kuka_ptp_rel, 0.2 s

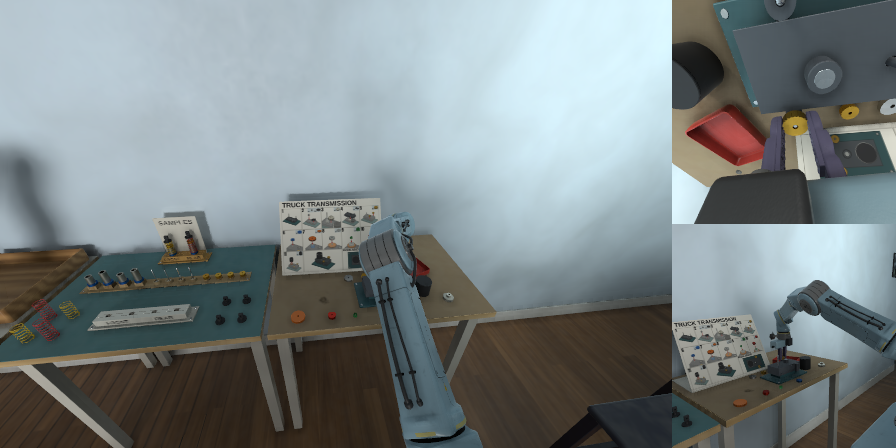R joints -7 60 -40 64 14 80 122, 706 -122 875, 0 0 -100, -7 100 0, 23. Torso joints 476. Camera 30 174 1488, 86 -10 -51, -11 -99 0

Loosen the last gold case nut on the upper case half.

PTP_REL {A1 2.70, A2 -1.01, A3 6.54, A4 -1.38, A5 -5.43, A6 -1.47, A7 -21.06}
GRIP(0.0)
